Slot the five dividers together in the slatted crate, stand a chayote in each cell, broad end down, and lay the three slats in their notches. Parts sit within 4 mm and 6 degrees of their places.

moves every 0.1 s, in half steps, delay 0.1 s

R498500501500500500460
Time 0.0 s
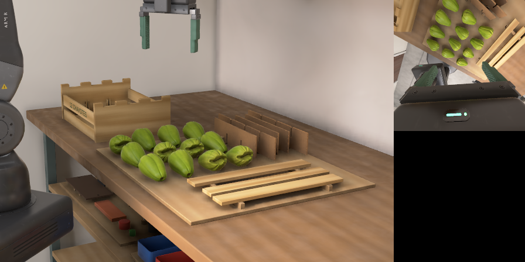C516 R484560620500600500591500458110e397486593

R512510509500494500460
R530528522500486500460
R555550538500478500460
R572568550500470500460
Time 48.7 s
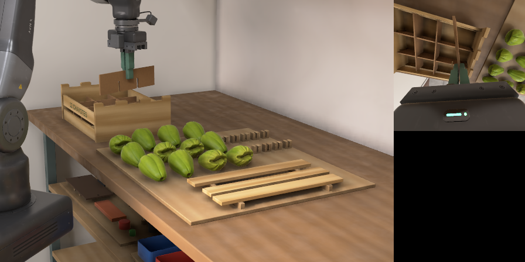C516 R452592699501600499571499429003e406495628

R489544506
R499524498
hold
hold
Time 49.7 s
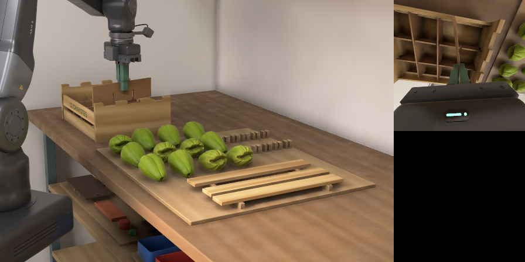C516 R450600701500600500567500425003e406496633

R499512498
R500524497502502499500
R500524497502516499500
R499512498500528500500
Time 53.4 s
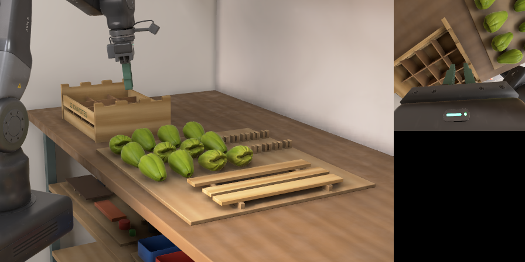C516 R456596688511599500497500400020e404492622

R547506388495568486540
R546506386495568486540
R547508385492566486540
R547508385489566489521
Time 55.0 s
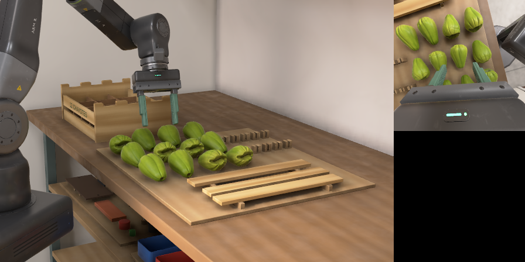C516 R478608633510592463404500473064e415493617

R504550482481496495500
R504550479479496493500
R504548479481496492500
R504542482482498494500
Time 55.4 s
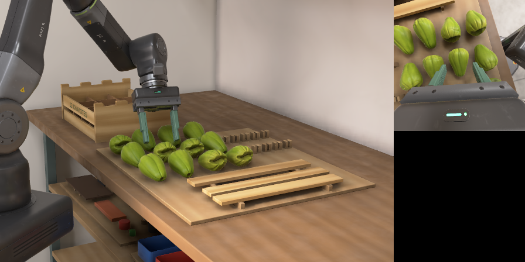C516 R479618629515586451405499470064e422497626

R503530488488498494500
R499516493493498498496
R499504496
R499500498
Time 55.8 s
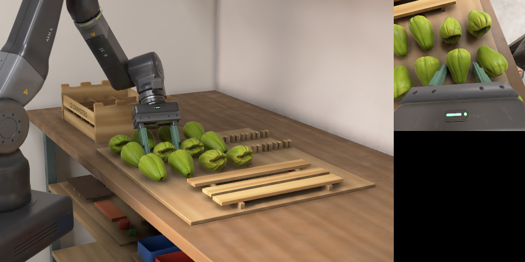C516 R480625627518580443405500469064e427502632

hold
hold
R500498500500500500496
hold
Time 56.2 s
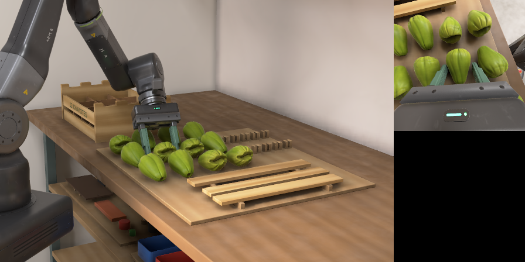C516 R480625626518580443405499469060e427502632

R499500498500500500496
hold
R497498500500500500496
hold
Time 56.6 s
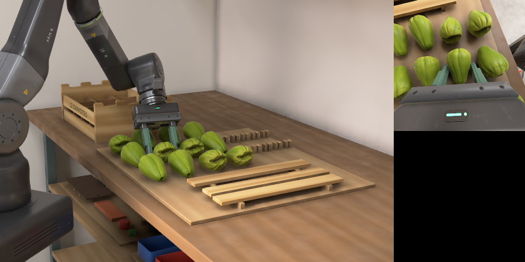C516 R480625627518580443405499469053e427502632

R499500498500500500496
R499500498
R499500498500500500496
R499498498503500500505
R497494500508500501500
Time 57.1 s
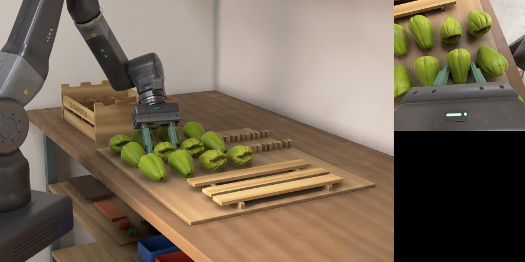C516 R480625627518580443405499469050e427502632

R498490501518500504500
R497482502533500510500
R495480504545500516500
R493480508553498519500
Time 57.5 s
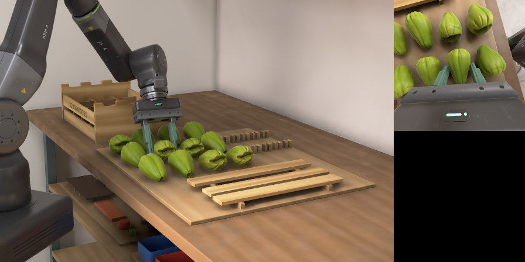C516 R480623627514590458405500469050e424498626

R493484511559496520500
R491484515560492522500
R489484516560490522500
R490484520560490525500
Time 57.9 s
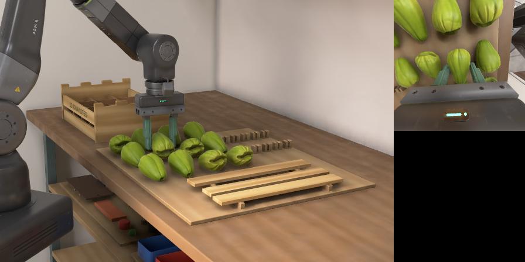C516 R478619630499600500407500464050e419493611

R488484520558488526500
R489484519559488527500
R489486516559490527500
R491490512561492529500
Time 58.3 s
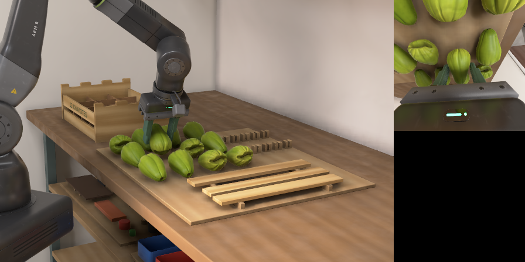C516 R476616634480589542410500457050e425493603

R493494508558494529500
R495502504551498526500
R496506501541498524500
R497506500528498516500
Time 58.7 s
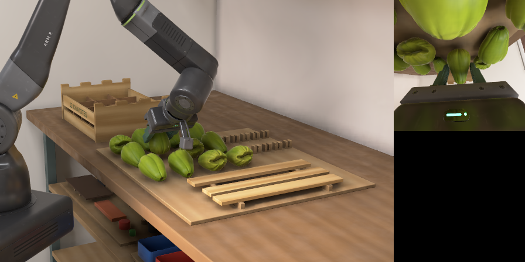C516 R476616635464561571411501455050e442500598

R497504500516500508515
R496502501507500502500
hold
R497498500
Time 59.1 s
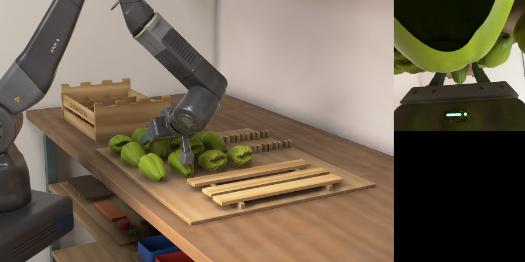C516 R475617635461550577411501454065e451505596

R499498498497500500500
R499496498492500496500
R497496500480500490500
R496496498464498483500
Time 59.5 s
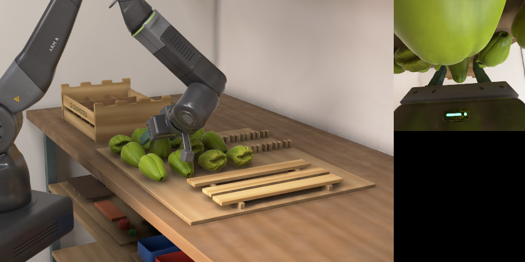C516 R476616635462555574411500454065e450505596

R499496496452490474500
R499494493445474465500
R501494489441456457496
R503494488445436449500
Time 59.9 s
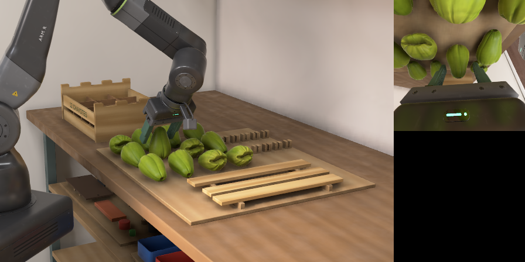C516 R476615634469584545418501442065e434496602

R506494488454418447500
R507496489466410450500
R505498494480408458496
R502498496491406472500
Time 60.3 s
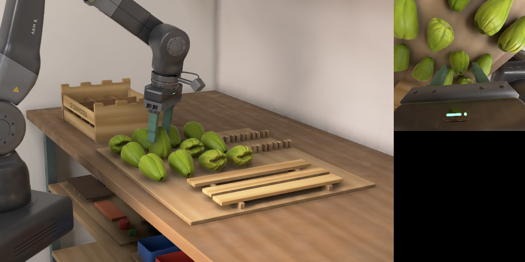C516 R477615632491600504466501406057e420492608

R500500497496410485496
R499502498499418496500
R498502501502432499495
R500502500500454500500
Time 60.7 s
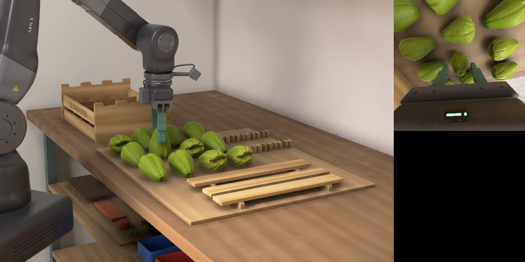C516 R477615631500600500530500405048e416491608

R499502498500474500500
R497502500500488500500
R497500500
hold
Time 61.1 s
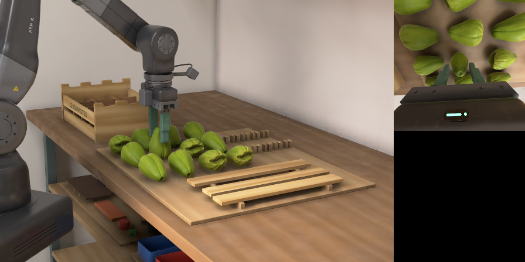C516 R477615631500600500546500411048e416491608

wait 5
R498500501500500500496
hold
hold
R497498500
R497498500500500500496
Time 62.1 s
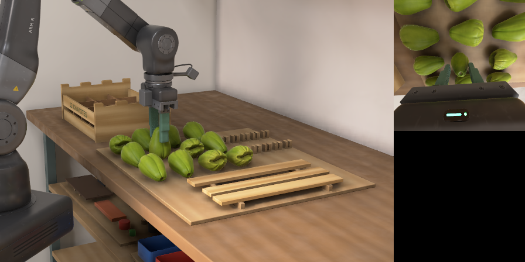C516 R477615631500600500546500411044e416491608

hold
R499500498500500500496
hold
R499500498500500500496
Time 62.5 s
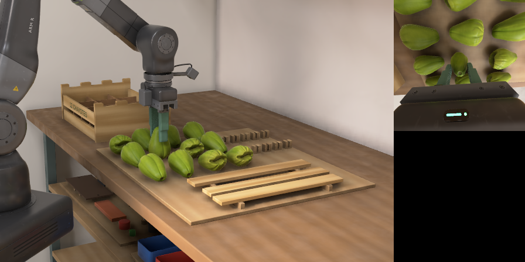C516 R477615631500600500546500411038e416491608

hold
R498490501500500500496
R498464501500500500505
R498432501500496500500
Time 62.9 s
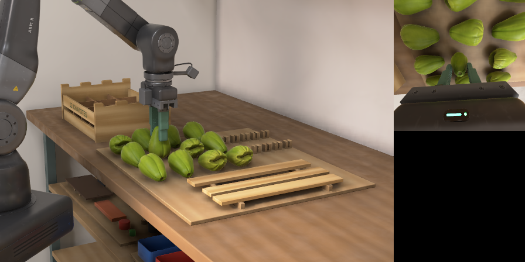C516 R477614631500600500546500411036e415491608

R498402504500486500500
R493390521500472500500
R484400551500458500500
R475428582500450500500
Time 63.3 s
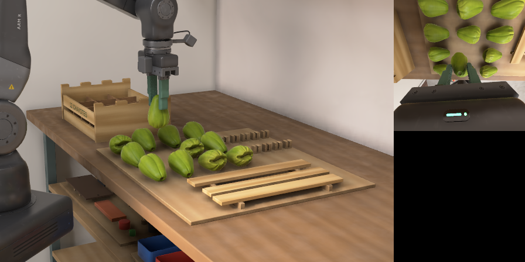C516 R476593635500600500559500419036e405488601

R469462607500450500500
R465488618500454500500
R465498621500458500500
R466502623503460500500
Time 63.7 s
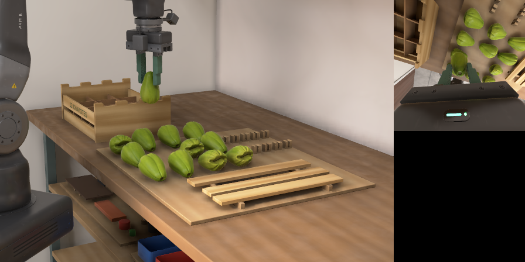C516 R470586657500600499583499445036e403488605

R466502623503458500500
R465502621501458502500
R465502621501458502500
R465502621503458500500
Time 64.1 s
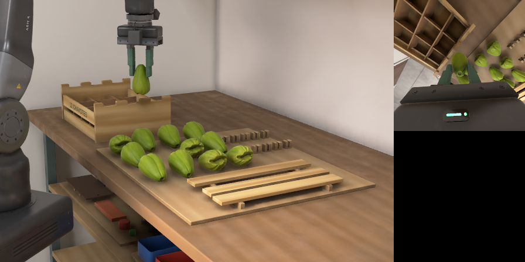C516 R463586684500600500596500473036e406491617

R465502621502460499500
R465502621500460500500
R465502621501458502500
R465502621503458500500
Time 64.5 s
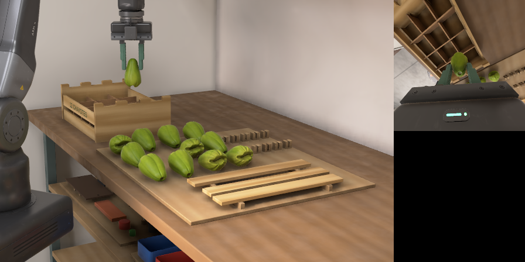C516 R455586710500600499600500503036e408497634

R465502618502460499500
R466502615500460500500
R469500607501462502500
R474500591503468500500
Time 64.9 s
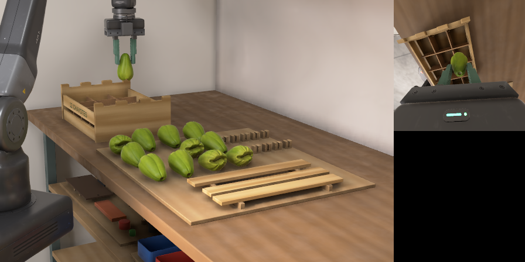C516 R448587736500600499594500534036e408508652

R482500562503478500500
R490500533502488499500
R496498511
hold
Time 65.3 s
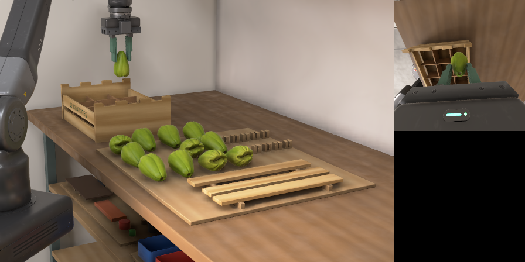C516 R444587748500600500588500547036e407517663

hold
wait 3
R502498496
hold
hold
